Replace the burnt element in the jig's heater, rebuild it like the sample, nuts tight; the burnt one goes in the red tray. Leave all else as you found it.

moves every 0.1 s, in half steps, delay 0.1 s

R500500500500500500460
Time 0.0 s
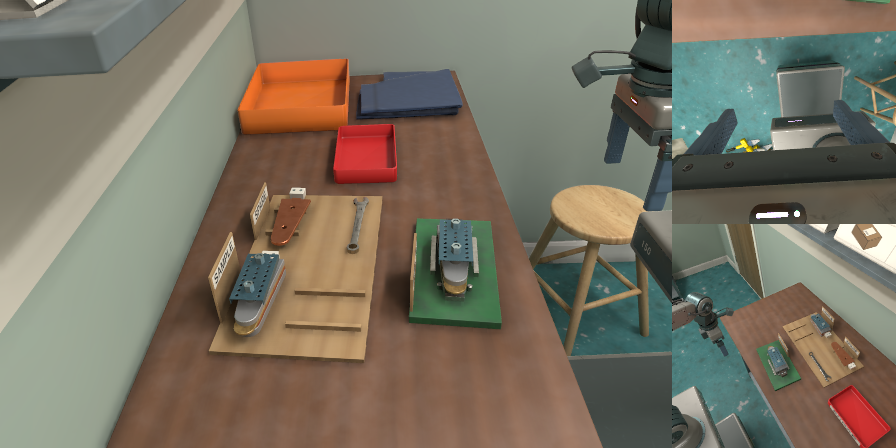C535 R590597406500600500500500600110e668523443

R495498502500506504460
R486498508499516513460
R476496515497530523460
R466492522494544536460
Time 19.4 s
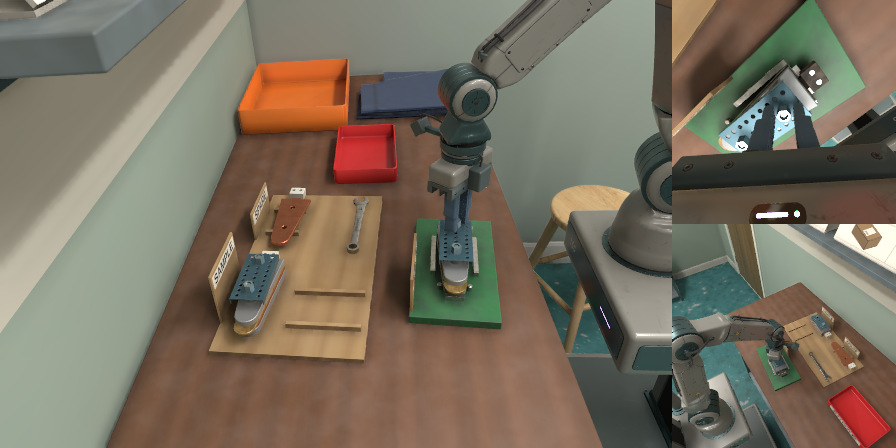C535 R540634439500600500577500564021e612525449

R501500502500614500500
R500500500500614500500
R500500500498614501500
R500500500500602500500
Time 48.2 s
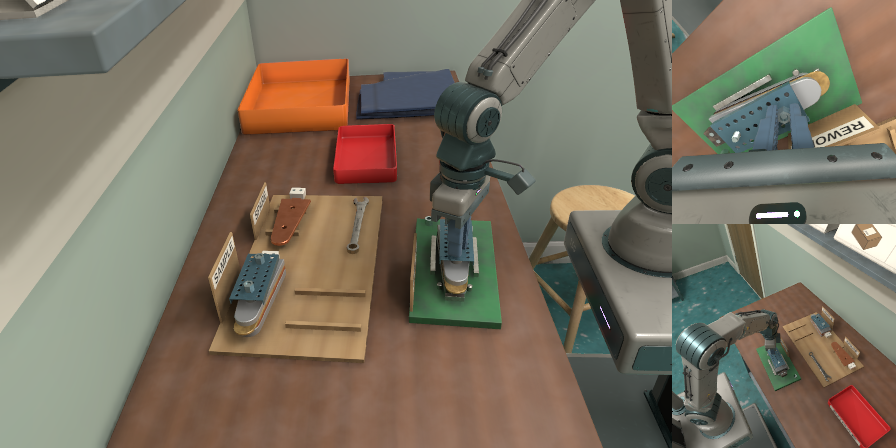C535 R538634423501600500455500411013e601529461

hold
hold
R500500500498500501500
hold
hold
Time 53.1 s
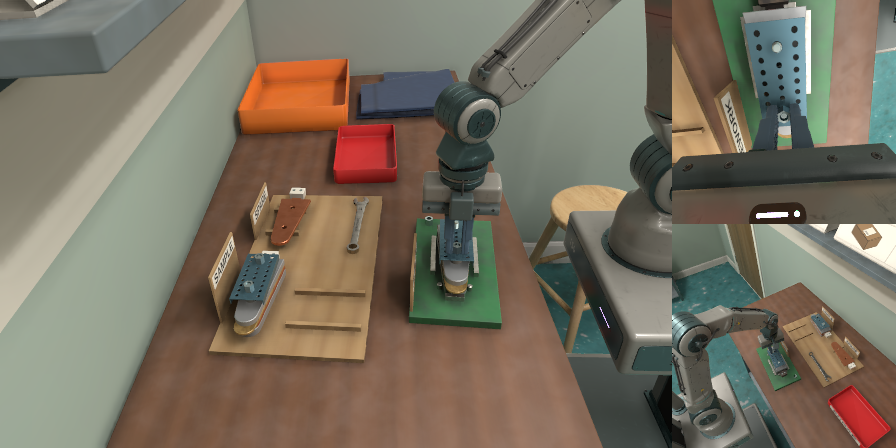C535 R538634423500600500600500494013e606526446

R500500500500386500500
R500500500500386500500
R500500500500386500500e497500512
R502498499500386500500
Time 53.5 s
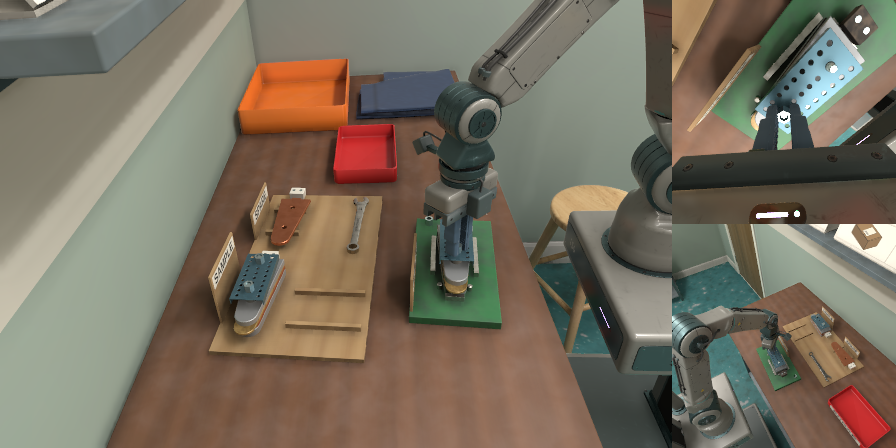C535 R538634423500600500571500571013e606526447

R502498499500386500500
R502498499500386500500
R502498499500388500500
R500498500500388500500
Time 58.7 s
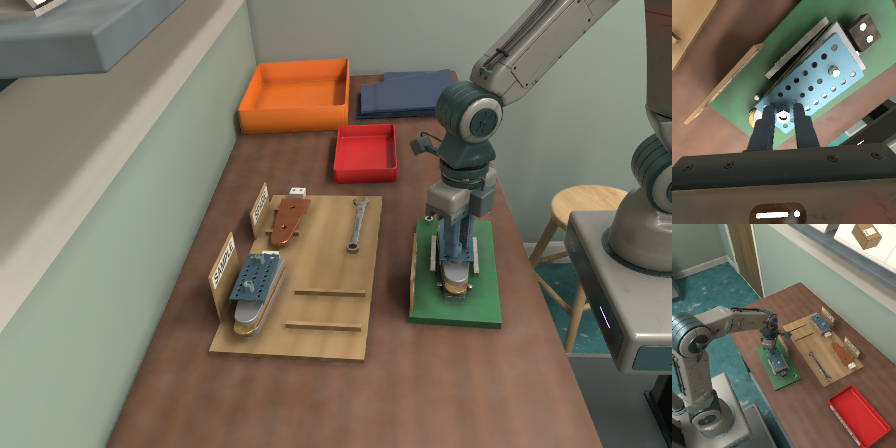C535 R538634423500600500579500561021e606526447

R500500500499614498500
R500500500498610501500
R500498500500590500500
R500498500500566500500e500500504
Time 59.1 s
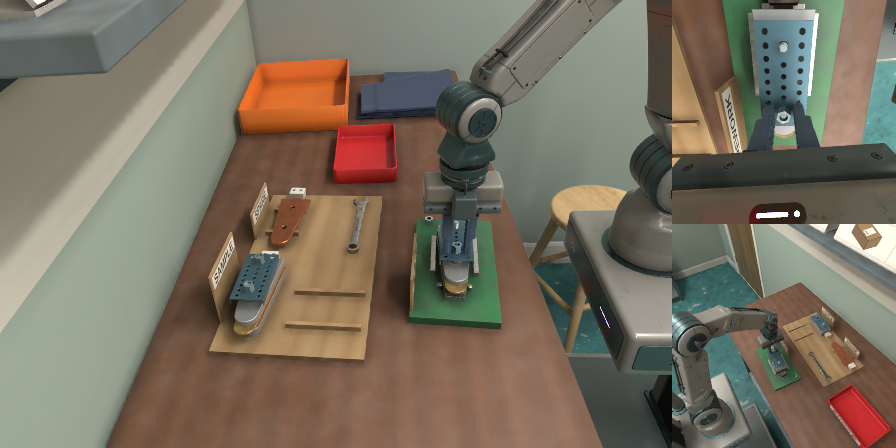C535 R538634423500600500598500478021e607526445

R500500500500536500500
hold
R500500500500502500500
R500500500500500500486
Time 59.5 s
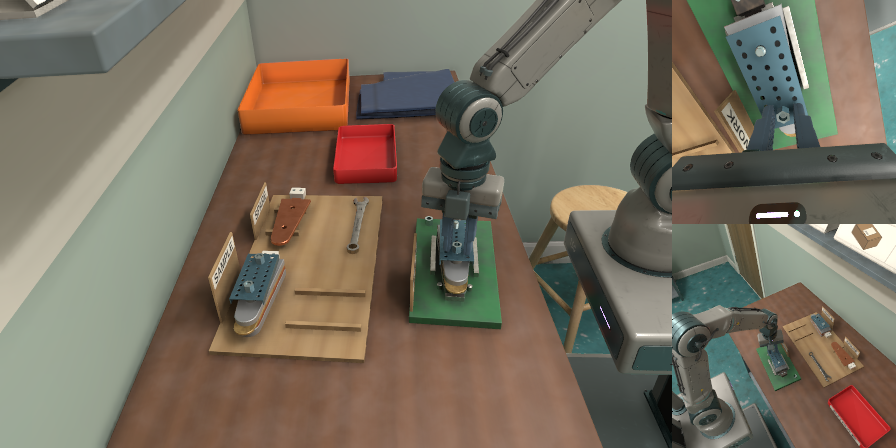C535 R538634423500600500593500463021e607526446

R500500500
hold
hold
R500500500500492500500
R500500500500454500500
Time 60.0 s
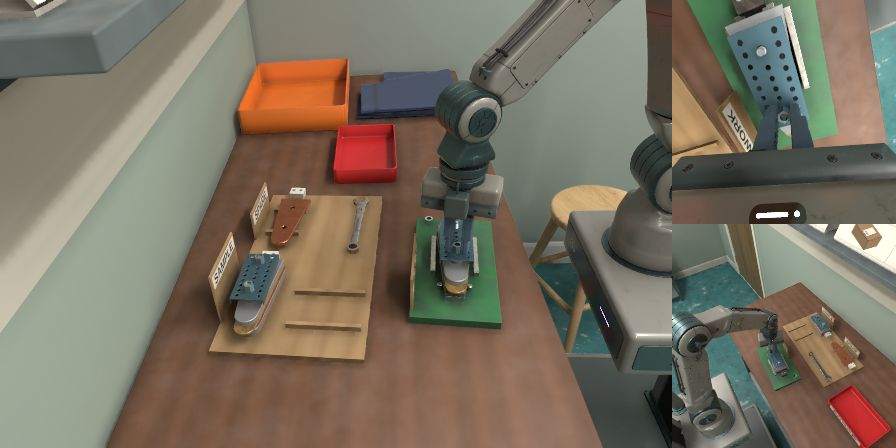C535 R538634423500600500593500463013e606526446

R500500500500412500500
R502500499500390500500
R502500499500386500500
R502500499500386500500
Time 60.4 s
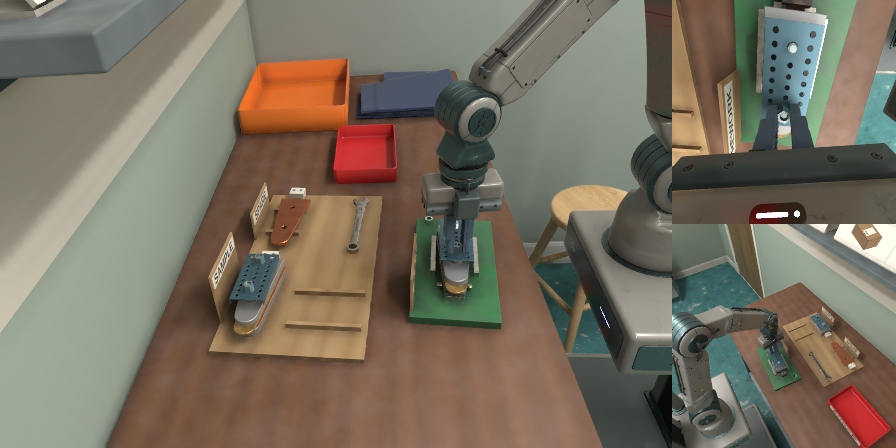C535 R538634423500600500599500516013e606526447

R502500499500388500500
R502500499500388500500
R502500499500386500500
R502500499500386500500
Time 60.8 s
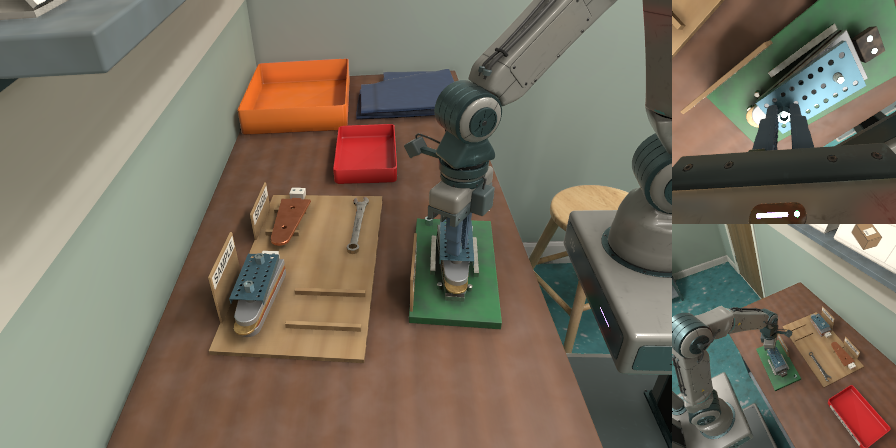C535 R537634423500600500555500583013e606526448

R502500499500386500500
R503500501500386500500
R503500501500386500500
R503500501500386500500
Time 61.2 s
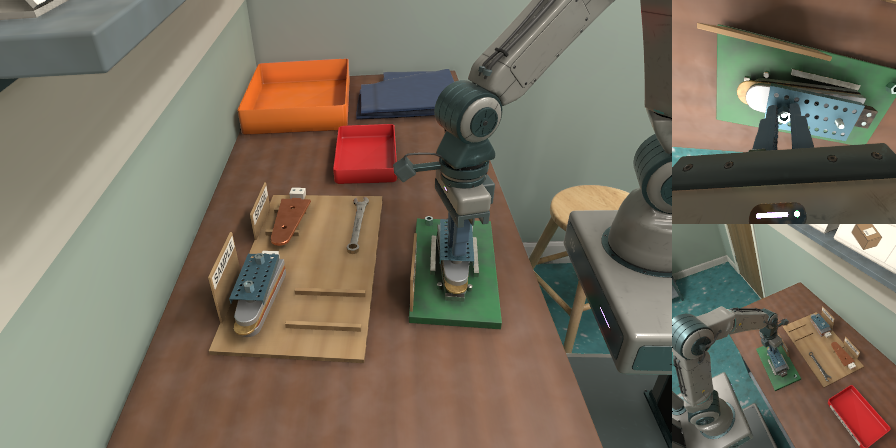C535 R537634422500600500474500597013e606526449

R503500501500386500500e495502518
R503500501500386500500
R501500502500390500500
R501500502500404500500
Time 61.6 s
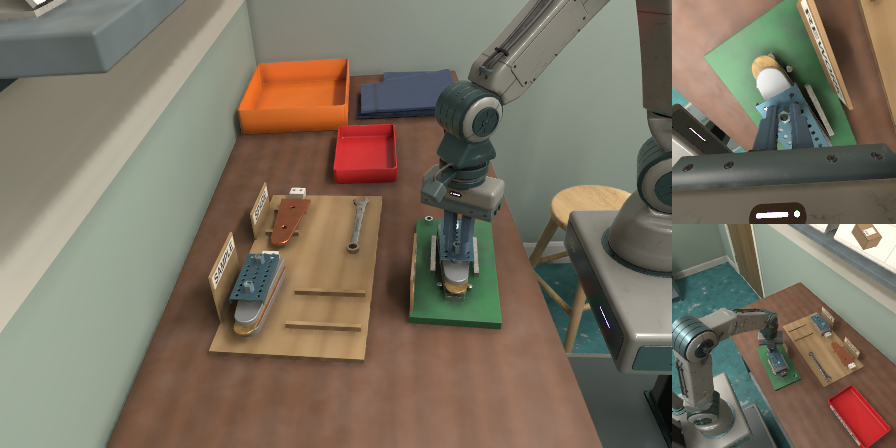C535 R538634422500600500411500546013e605527452

R501500502500416500500
R501500502500408500500
R500498500500394500500
R500498500500388500500
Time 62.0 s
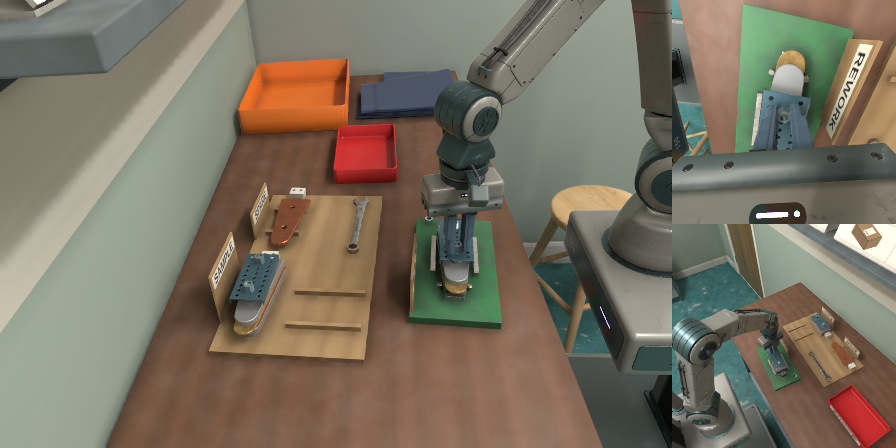C535 R538634422500600500405501468013e603527456

R500498500498388501500
R500498500498388501500
R500498500501386502500e491508533
R500498500500386500500
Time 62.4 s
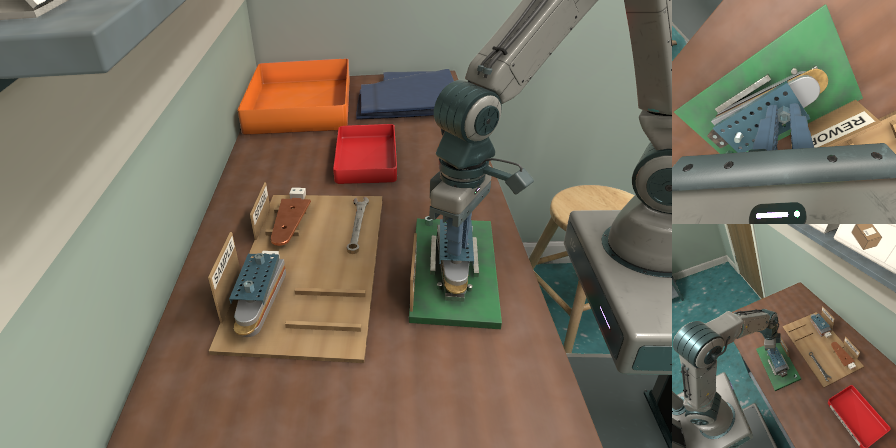C535 R538634423500600500450500413013e602528459

R500498500498394501500
R500498500498434501500
R500498500500476500500
hold
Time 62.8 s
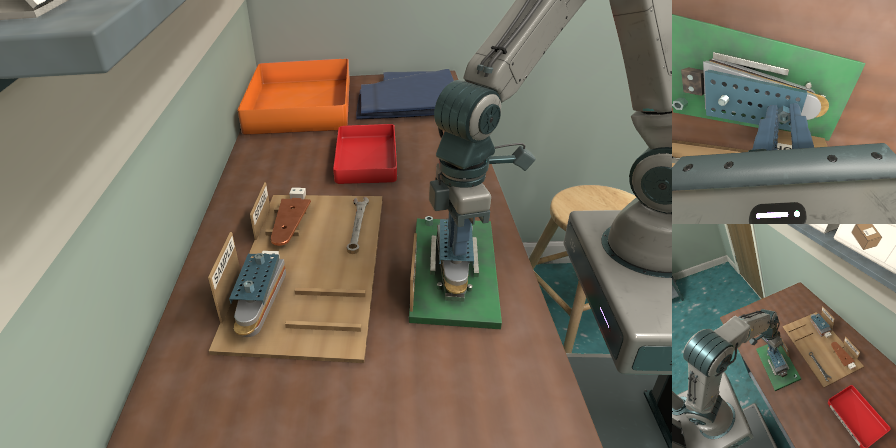C535 R538634423500600500518500402013e599530466

R500498500
R500498500498500501510
R500498500498500501508
hold
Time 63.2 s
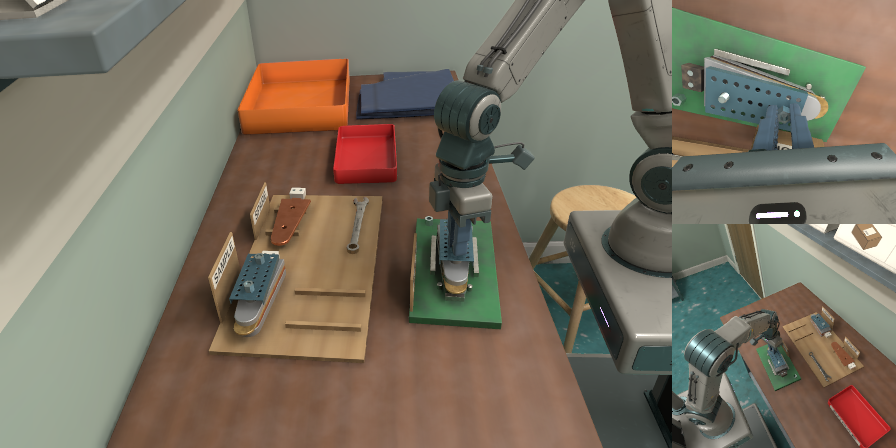C535 R538634423500600500520500402019e599530467

hold
R502502499500508500500
R502502499500546500500
R500500500500588500500
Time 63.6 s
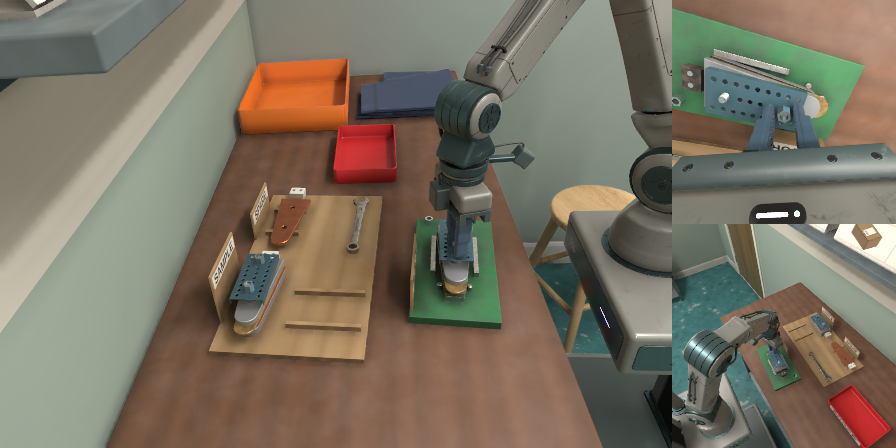C535 R538634423500600500517500402021e600530466

R500498500500610500500
R500498500500614500500
R500500500499612498500
R500500500499612498500
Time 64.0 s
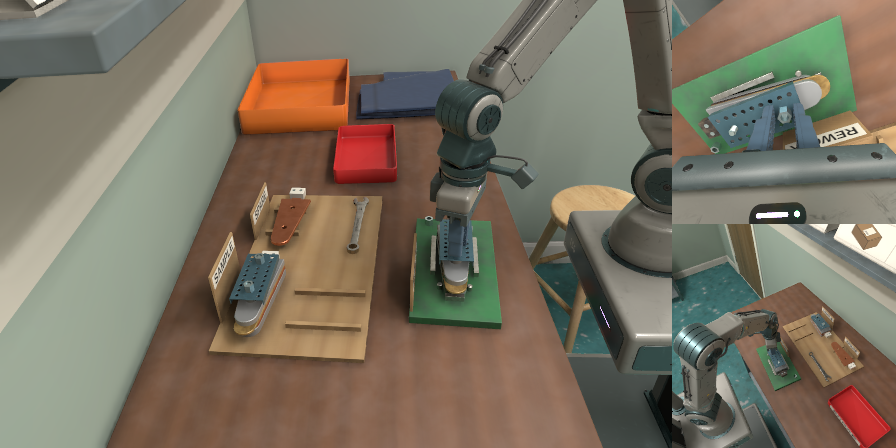C535 R538634423500600500447500415021e603528459

R498500501500614500500
R500500500500614500500
R500500500500614500500
R500500500500612500500
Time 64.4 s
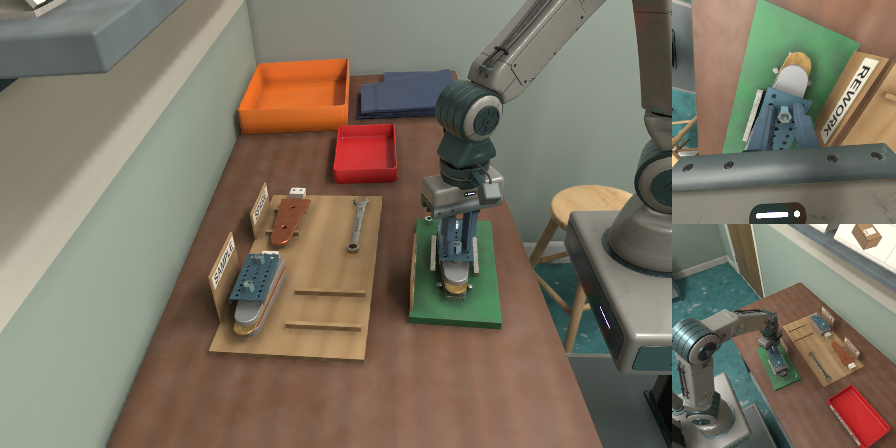C535 R538634422500600500402500482021e604527454

R500500500499612498500
R501500502499614498500
R501500502500614500500
R500500500500614500500
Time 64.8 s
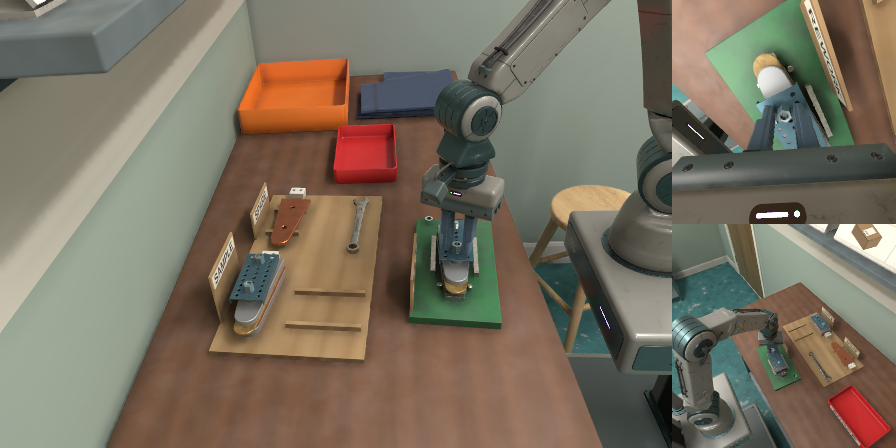C535 R538634423500600500421500561021e605527451

R500500500500614500500
R500500500500614500500
R500500500500612500500
R500500500497612499500
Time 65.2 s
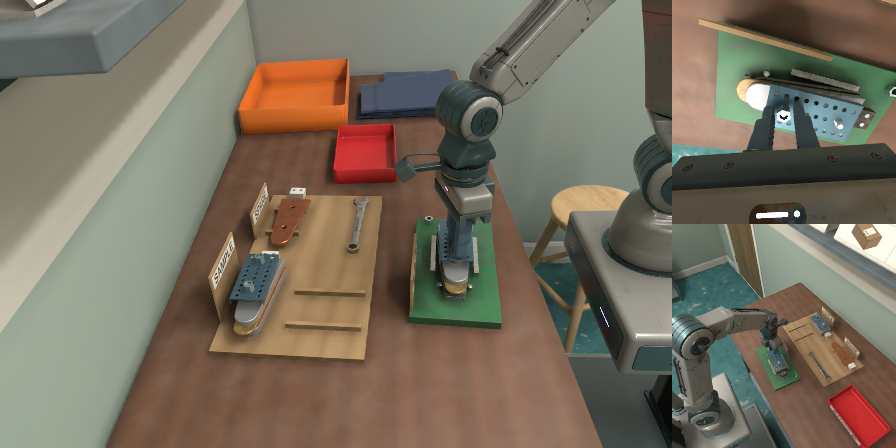C535 R538634423500600500492500600021e606526449

R500500500498614501500
R500500500500614500500
R500500500500614500500
R500500500500614500500
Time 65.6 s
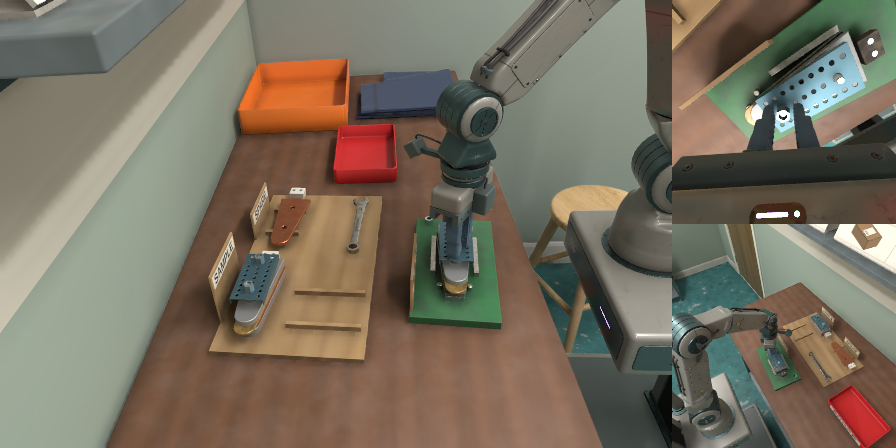C535 R538634423500600500569500573021e607526447

R500498500500612500500
R500498500498610501500
R500500500498592501500
R500500500500566500500
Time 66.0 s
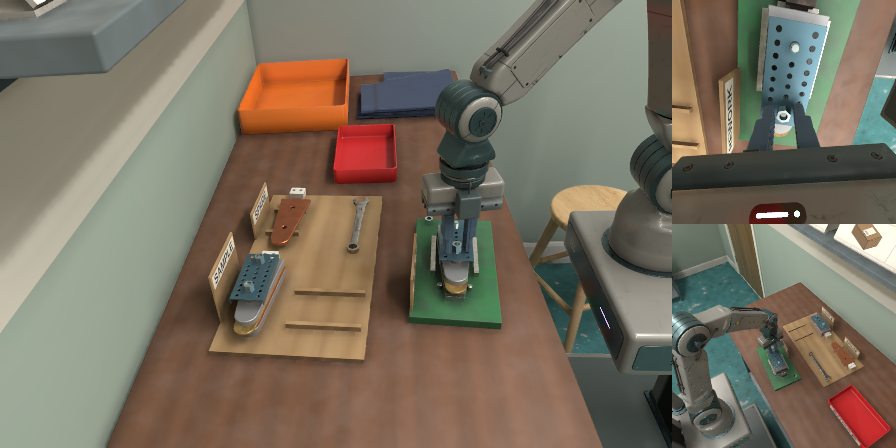C535 R538634423500600500599500490021e607526445

R500500500500536500500
hold
hold
R500500500500500500486
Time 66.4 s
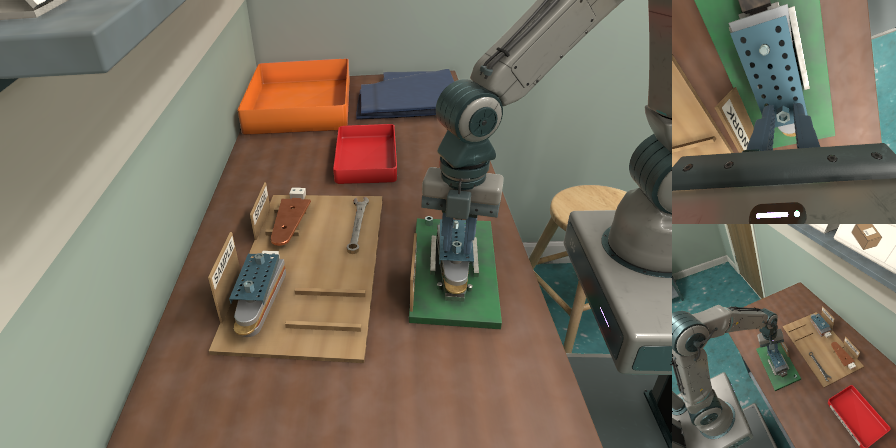C535 R538634423500600500595500468021e607526445

hold
hold
hold
R500500500500492500500e497500508
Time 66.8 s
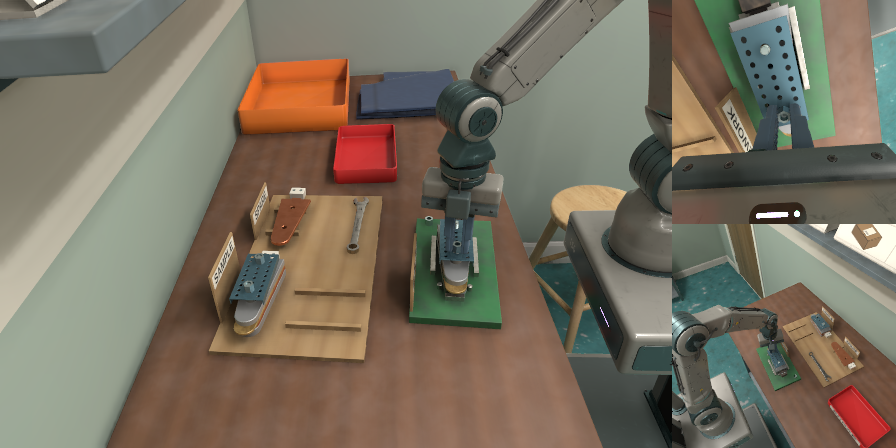C535 R538634423500600500595500468013e607526445

R500500500500454500500
R500500500500412500500
R500500500500390500500
R500500500501386502500
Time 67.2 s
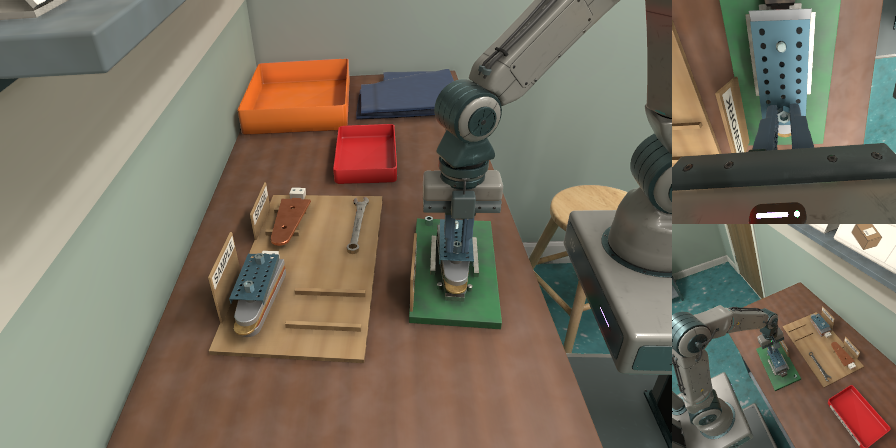C535 R538634423500600500600500500013e606526446

R502500499501386502500
R502500499500386500500
R500500500500386500500
R500500500500386500500
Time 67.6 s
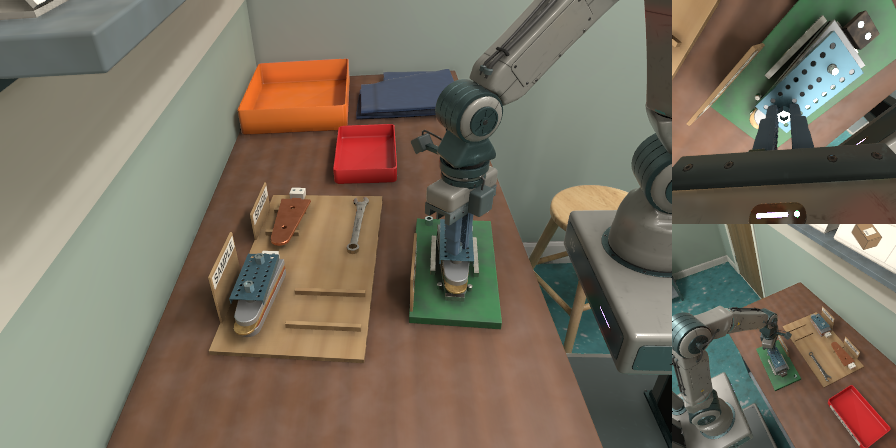C535 R538634423500600500567500574013e606526447

R502500499500386500500
R503500501500386500500
R503500501500388500500
R503500501500388500500
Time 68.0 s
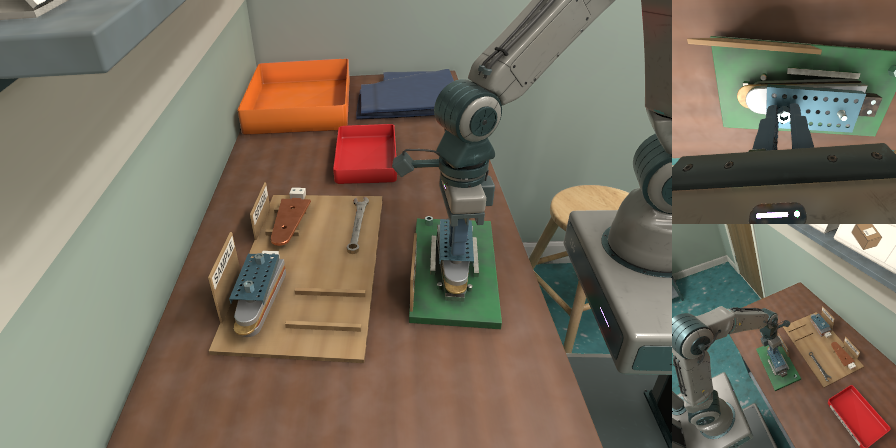C535 R538634422500600500489500599013e606526449

R503500501500386500500e496502515
R501500502500386500500
R501500502500386500500
R500500500500390500500
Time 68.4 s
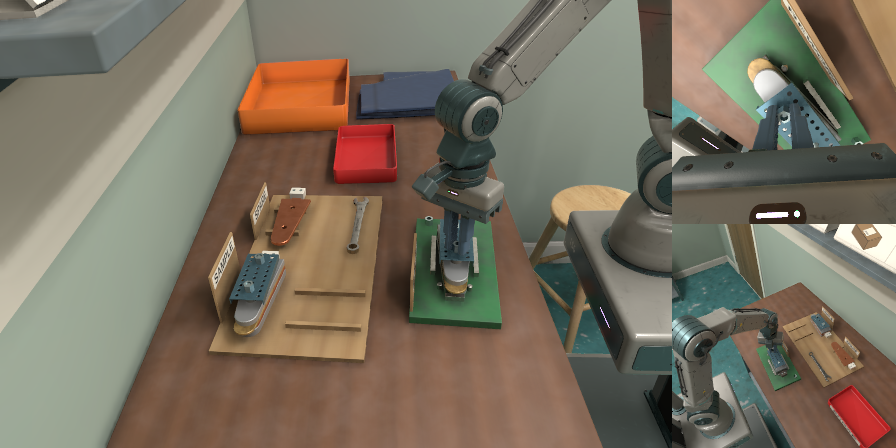C535 R538634423500600500419500559013e605527451

R500500500498412501500
R500498500498430501500
R500498500500420500500
R500498500500400500500
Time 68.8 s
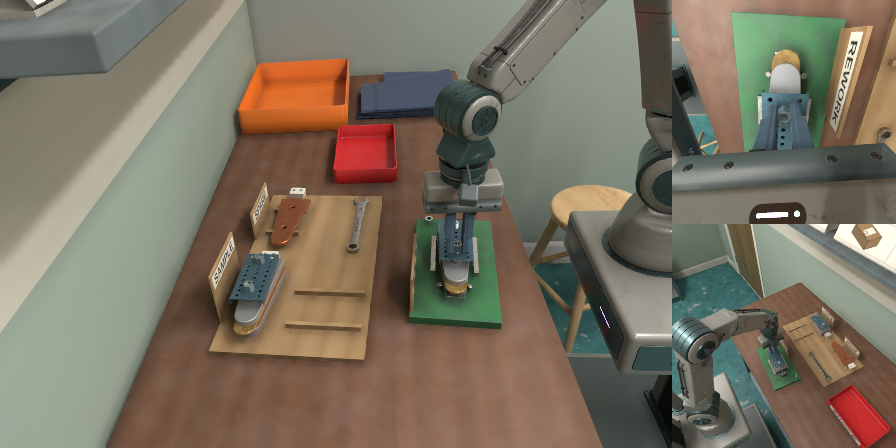C535 R538634423500600500400500496013e604527453

R500498500498388501500
R500496500500386500500
R500496500501386502500e494504527
R500496500498388501500
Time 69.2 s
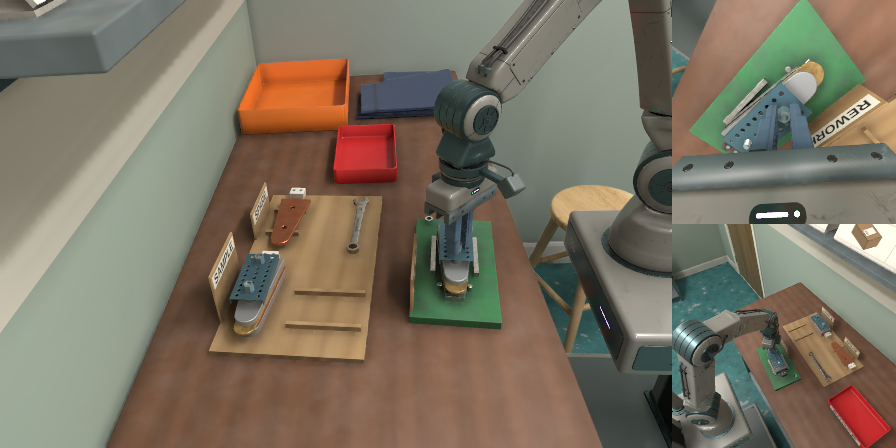C535 R538634423501600500432501427013e603527457

R501494502500388500500
R500494500501394502500
R500496500501432502500
hold
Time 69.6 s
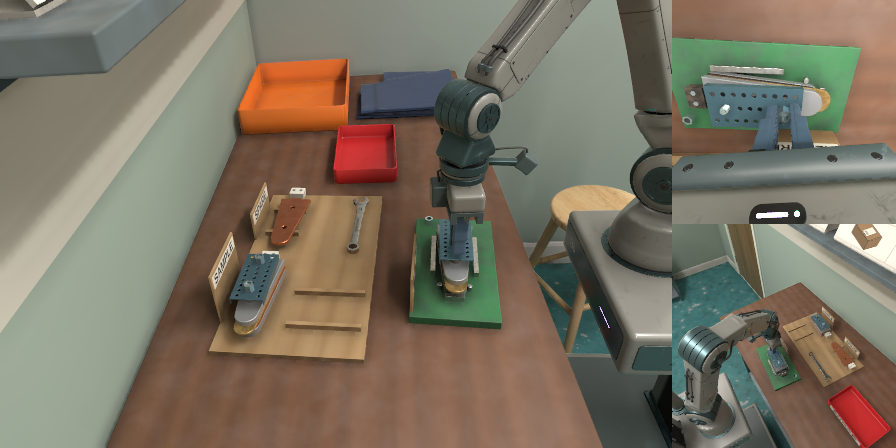C535 R538633423500600500513500401013e601529465

R500496500
R502496499500500500500
hold
R500496500
R500496500500500500510
R500498500500500500508
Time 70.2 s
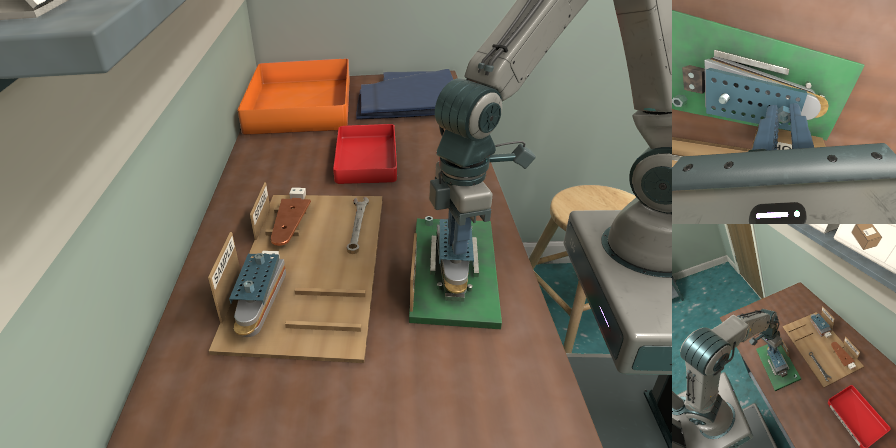C535 R538633423500600500518500402013e601529465

R500502500500508500500
R501504502500546500500
R501502502500588500500
R502500499500610500500
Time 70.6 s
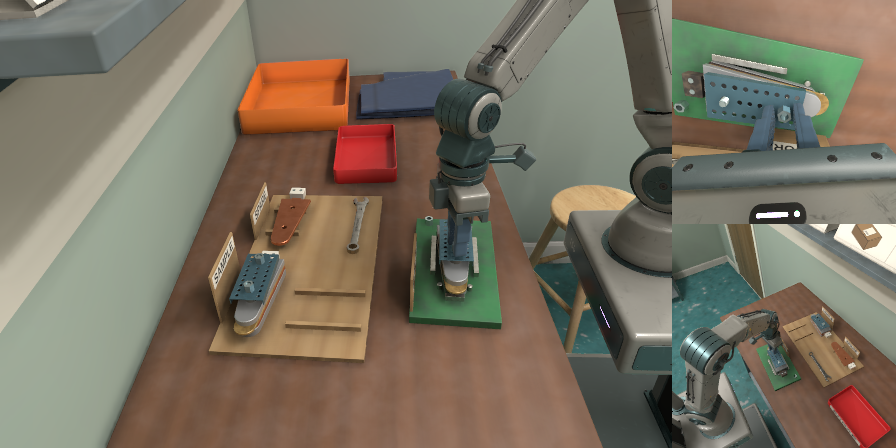C535 R538633423500600500504500400021e601529463

R500500500499614498500
R500500500499614498500
R500500500500612500500
R500500500500612500500
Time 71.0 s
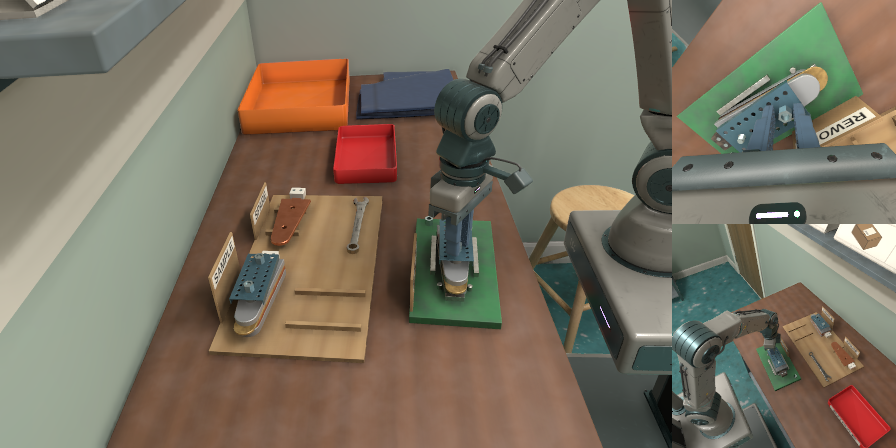C535 R538633423500600500423500437021e604527455

R500498500500614500500
R500498500499614498500
R500500500499614498500
R498500501500614500500
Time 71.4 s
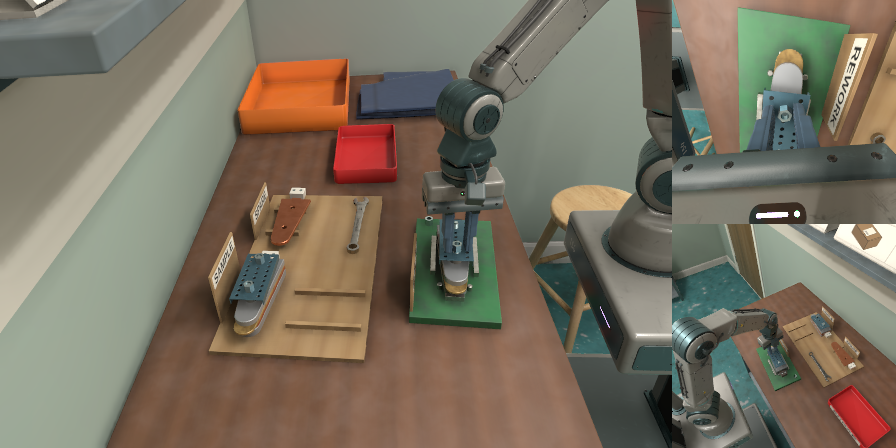C535 R538633422500600500400500505021e605527452

R500500500500612500500
R502500499500612500500
R501500502499614498500
R500500500499614498500
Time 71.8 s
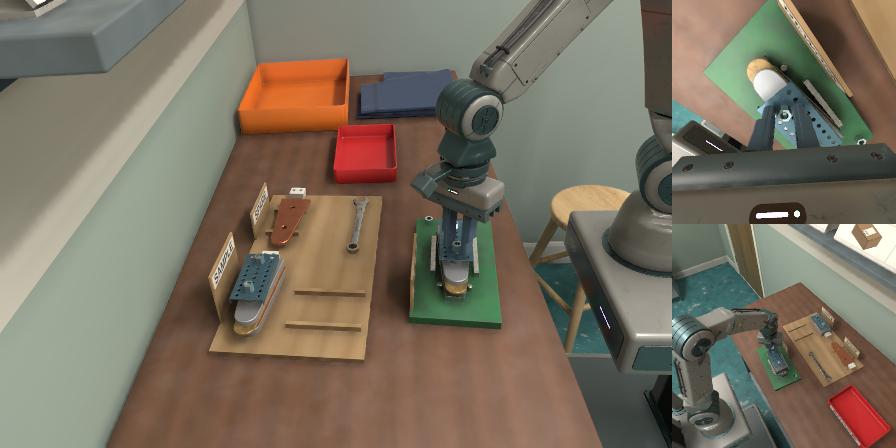C535 R538633422500600500436500577021e606526450

R500500500500614500500
R500500500500614500500
R501500502500614500500
R499500503500612500500
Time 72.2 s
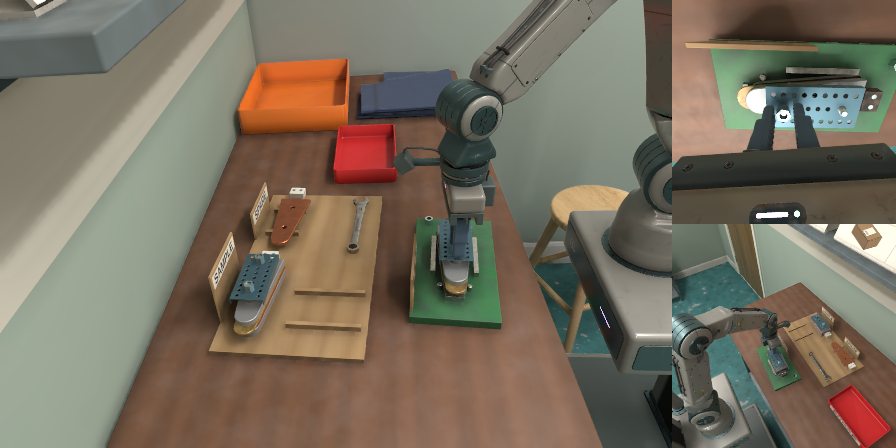C535 R538633423500600500525500597021e606526448

R500500500500612500500
R500500500498614501500
R500500500498614501500
R500500500500614500500
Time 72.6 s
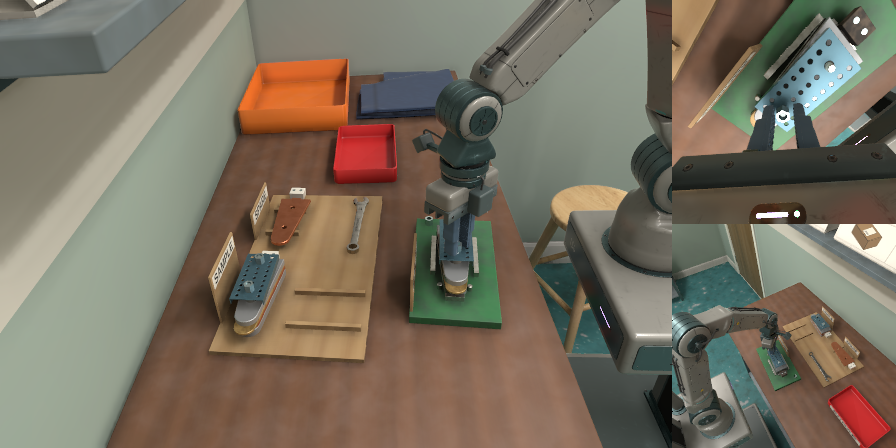C535 R538633423500600500583500556021e607526446

R500500500500610500500
R500500500500590500500
R500498500500566500486
R500500500500538500500
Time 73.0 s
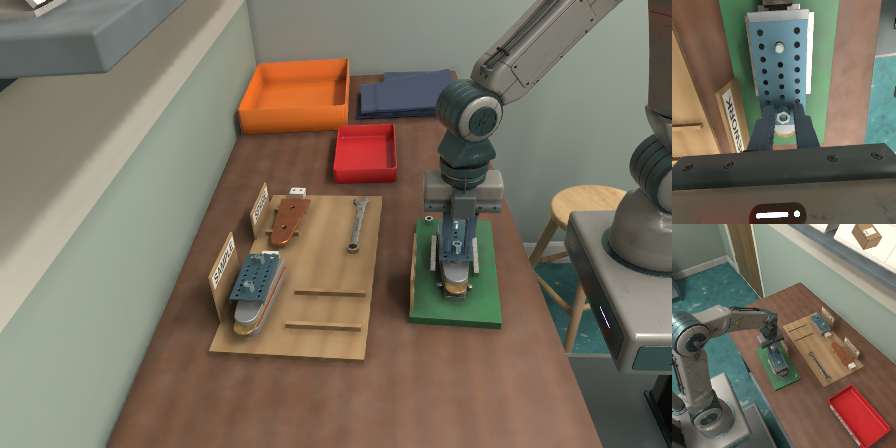C535 R538633423500600500597500476018e607526445

hold
hold
R500500500500492500500
R500498500500452500500e498500510
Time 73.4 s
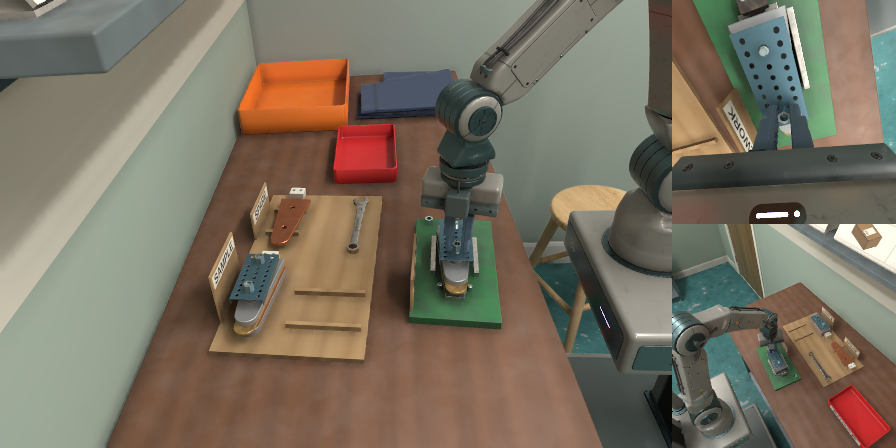C535 R538633423500600500594500466013e607526445

R500498500500410500500
R502496499500390500500
R502496499500390500500
R502496499500402500500
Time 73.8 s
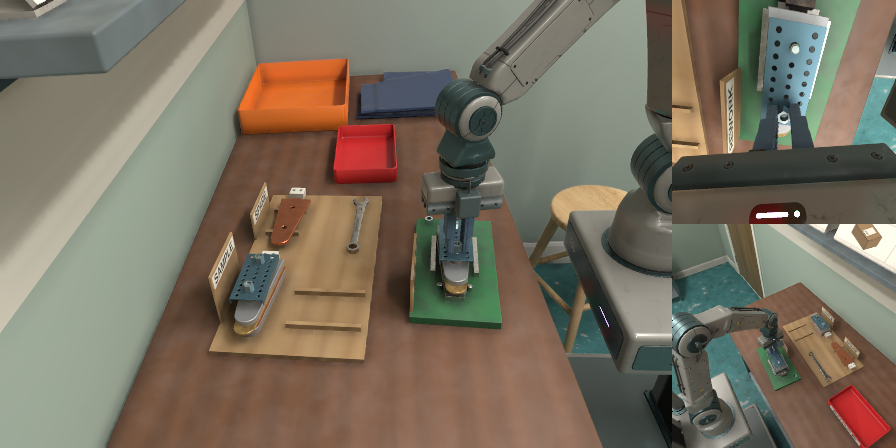C535 R537633423500600500598500519013e607526447

R502494499500416500500
R503494501499432498500
R503494501499448498500
R502496499502470499500
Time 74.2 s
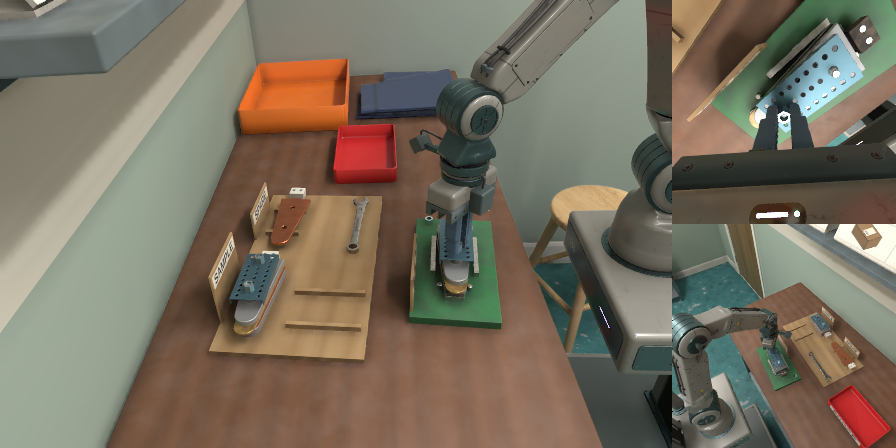C535 R537633423499600500568501574013e607526447

R502496499502490499500
hold
hold
R502494499500454500500
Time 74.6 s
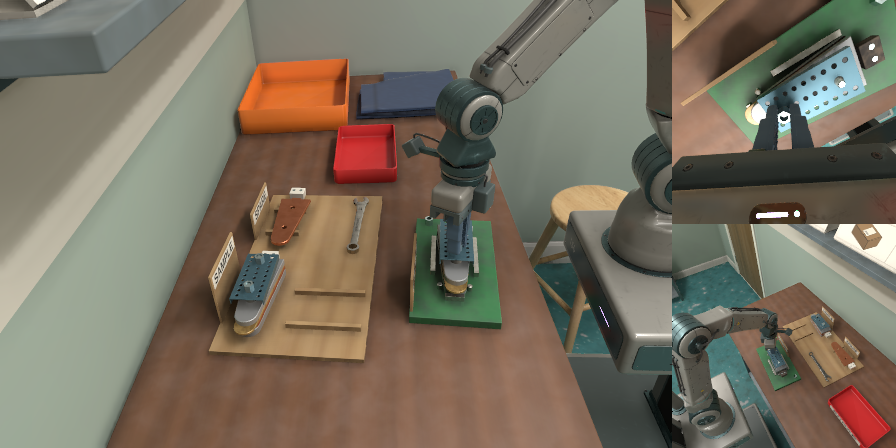C535 R537633423499600500557500582013e607526447

R502494499500408500500
R503494501502390499500
R503496501502388499500
R503496501502386499500
